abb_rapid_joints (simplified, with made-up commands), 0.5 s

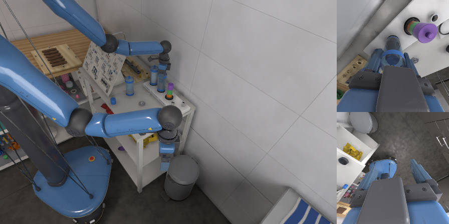R joints 9 30 85 0 -115 -9, 591 -300 267, 0 0 -100, 0 -100 0, 94. L joints 17 34 56 0 -89 -31, 607 372 138, 0 0 -100, -25 -97 0, 58. Torso joints 841. Base. Camera 523 -698 931, 10 69 -72, 99 -4 11
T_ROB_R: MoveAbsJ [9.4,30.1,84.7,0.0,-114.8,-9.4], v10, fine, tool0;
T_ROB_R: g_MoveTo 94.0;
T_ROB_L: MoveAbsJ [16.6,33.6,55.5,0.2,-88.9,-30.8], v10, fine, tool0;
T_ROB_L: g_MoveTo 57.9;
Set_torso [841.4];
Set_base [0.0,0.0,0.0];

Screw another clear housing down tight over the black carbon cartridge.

T_ROB_R: MoveAbsJ [9.4,30.2,84.6,0.0,-114.8,-9.4], v10, fine, tool0;
T_ROB_L: MoveAbsJ [16.6,33.9,54.8,0.2,-88.8,-93.9], v10, fine, tool0;
T_ROB_L: g_MoveTo 45.0;
Set_base [0.1,-0.1,0.0];
